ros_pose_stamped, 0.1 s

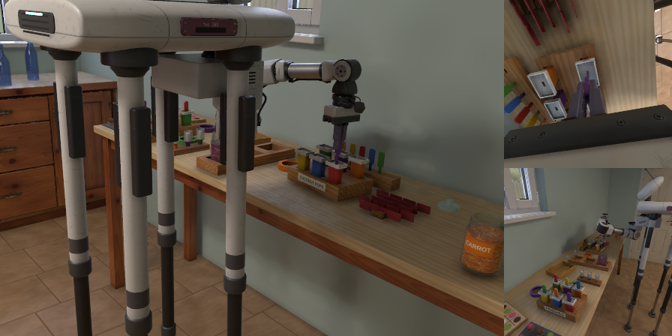R 565 -100 1030, -1 1 -100, -99 12 1, 6. Base. Camera -589 -966 1407, 65 70 -31, 74 -67 4
pose: {position: {x: 0.5655, y: -0.1004, z: 1.0301}, orientation: {x: -0.664, y: 0.748, z: 0.005, w: 0.001}}
gripper: {position: 0.0063}
base: {forward: 0.0000, left: 0.0000, turn_left: 0.000}

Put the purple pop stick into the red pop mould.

pose: {position: {x: 0.5658, y: -0.0994, z: 1.0041}, orientation: {x: -0.664, y: 0.748, z: 0.005, w: 0.001}}
gripper: {position: 0.0003}
base: {forward: -0.0001, left: 0.0002, turn_left: 0.000}
